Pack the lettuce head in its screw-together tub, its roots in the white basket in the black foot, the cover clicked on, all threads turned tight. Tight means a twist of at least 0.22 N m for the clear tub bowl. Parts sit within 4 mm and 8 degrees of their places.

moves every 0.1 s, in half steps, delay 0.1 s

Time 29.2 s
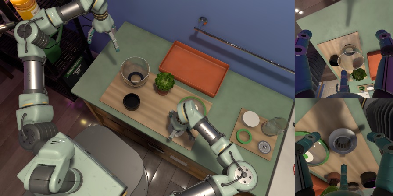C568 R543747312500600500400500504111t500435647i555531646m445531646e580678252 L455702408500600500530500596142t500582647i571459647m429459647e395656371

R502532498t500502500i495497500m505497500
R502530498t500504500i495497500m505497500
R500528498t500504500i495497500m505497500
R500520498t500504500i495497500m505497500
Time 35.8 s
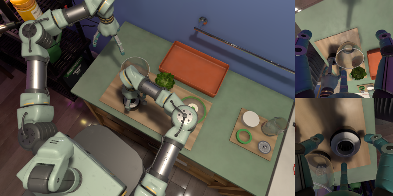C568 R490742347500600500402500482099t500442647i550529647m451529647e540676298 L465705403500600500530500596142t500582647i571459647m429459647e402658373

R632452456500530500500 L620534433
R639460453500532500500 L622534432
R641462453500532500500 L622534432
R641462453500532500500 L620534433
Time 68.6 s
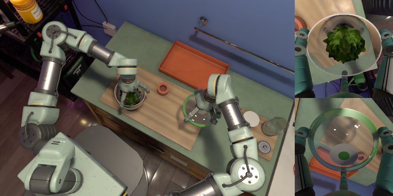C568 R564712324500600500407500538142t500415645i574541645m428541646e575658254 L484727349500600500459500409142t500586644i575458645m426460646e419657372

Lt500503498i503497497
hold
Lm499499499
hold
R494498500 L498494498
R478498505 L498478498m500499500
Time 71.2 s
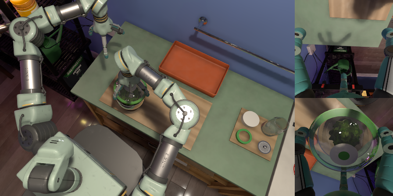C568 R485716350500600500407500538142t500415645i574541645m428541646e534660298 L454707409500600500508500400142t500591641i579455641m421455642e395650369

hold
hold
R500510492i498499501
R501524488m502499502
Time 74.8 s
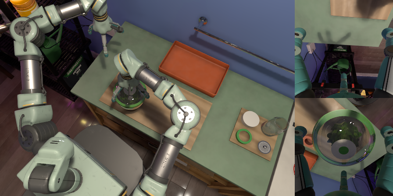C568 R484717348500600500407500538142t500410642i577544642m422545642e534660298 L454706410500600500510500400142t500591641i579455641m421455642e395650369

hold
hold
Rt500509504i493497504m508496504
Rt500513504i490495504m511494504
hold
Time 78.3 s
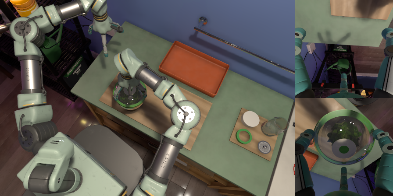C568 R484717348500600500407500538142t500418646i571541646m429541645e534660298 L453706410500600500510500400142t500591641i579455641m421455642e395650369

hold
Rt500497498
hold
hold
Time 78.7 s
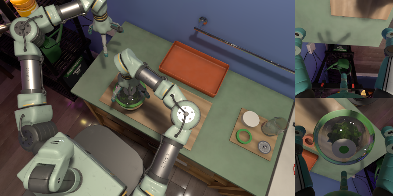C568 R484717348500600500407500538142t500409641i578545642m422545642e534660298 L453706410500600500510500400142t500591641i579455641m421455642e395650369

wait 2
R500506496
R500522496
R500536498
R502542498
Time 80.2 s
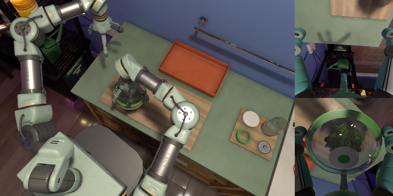C568 R484725348500600500407500538142t500413643i576544643m423544643e535665299 L453706410500600500510500400142t500591641i579455641m421455642e395650369

Rt500499500i499499501m502499501
Rt500502501i495497503m507497503
Rt500503501i494497503
R502496496
R502492496m505497502
R502488496i495497502
R500484496
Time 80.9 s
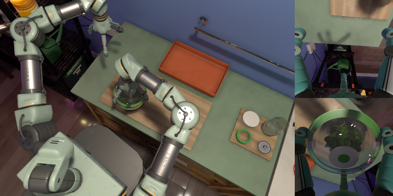C568 R484724348500600500407500538142t500414644i575544644m425543644e535665299 L453706410500600500510500400142t500591641i579455641m421455642e395650369

R500484498
hold
hold
R500492496
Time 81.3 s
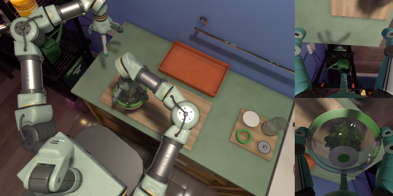C568 R484723348500600500407500538142t500414644i575543644m426543644e535664299 L453706410500600500510500400142t500591641i579455641m421455642e395650369

hold
hold
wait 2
R500500498
R500504498
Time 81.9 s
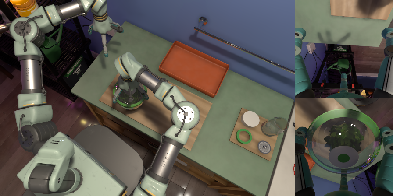C568 R484722348500600500407500538142t500414644i575543644m426543644e535664299 L453706410500600500510500400142t500591641i579455641m421455642e395650369

R500510498
R500510496
Rt500504501i496496502m504497502
R502502496
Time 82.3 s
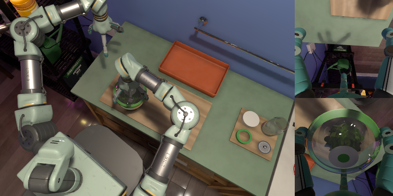C568 R484724348500600500407500538142t500414644i575543644m426543644e535665299 L453706410500600500510500400142t500591641i579455641m421455642e395650369

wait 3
Rt500503502i497498502m503498502
R500498496t500501501i499499501m501499501
Rt500499500i501500500m499500500
Rt500498498i501501498m498501498
Rt500497497i503501497m497501497
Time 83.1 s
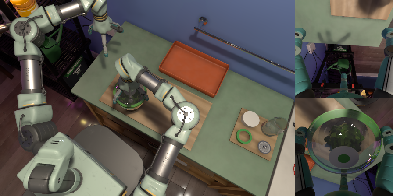C568 R484725348500600500407500538142t500413644i577543643m424543644e535665299 L453706410500600500510500400142t500591641i579455641m421455642e395650369

Rt500497498i503501498m498501498
Rt500497498i502501499
Rt500498499i500501500m499501500
R500494498
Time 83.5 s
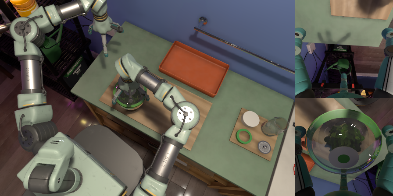C568 R484725348500600500407500538142t500409641i579545641m422544641e535665299 L454706410500600500510500400142t500591641i579455641m421455642e395650369

R500478498i500501500m499501500
R502456496
R504432496
R507416492
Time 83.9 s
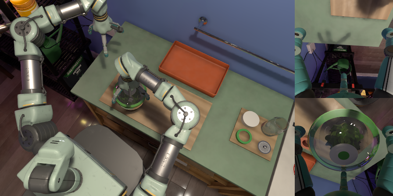C568 R484721348500600500407500538142t500408640i579546641m421545641e535664299 L454706410500600500510500400142t500591641i579455641m421455642e395650369

R527412482
R548414471e532452468
R574428457
R593440446
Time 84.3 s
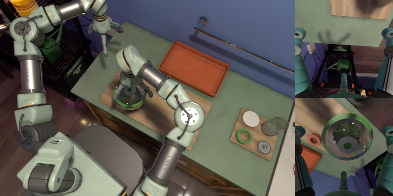C568 R490707345500600500407500538142t500409640i579546641m420545641e539654294 L453706410500600500510500400142t500591641i579455641m421455642e395650369

R601450442
R601456442
R585462449
R566470460
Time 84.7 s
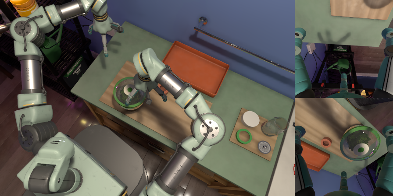C568 R505700337499600501407499538142t500408640i579546641m421545641e551649283 L454706410500600500510500400142t500591641i579455641m421455642e395650369

R540480473
R521488485
hold
hold
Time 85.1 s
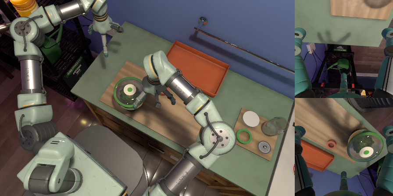C568 R510698334500600500407500538142t500408640i579546641m421545641e554648279 L453706410500600500510500400142t500591641i579455641m421455642e395650369

R502498496
hold
hold
hold
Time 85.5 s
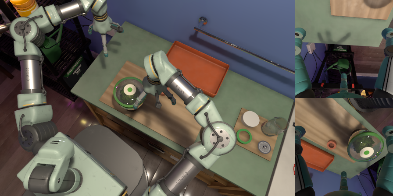C568 R511698334500600500407500538142t500408640i579546641m421545641e555648279 L453706410500600500510500400142t500591641i579455641m421455642e395650369

hold
hold
hold
hold
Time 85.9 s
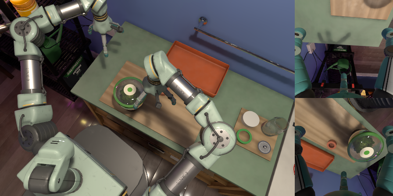C568 R511698334500600500407500538142t500408640i579546641m421545641e555648279 L453706410500600500510500400142t500591641i579455641m421455642e395650369

done
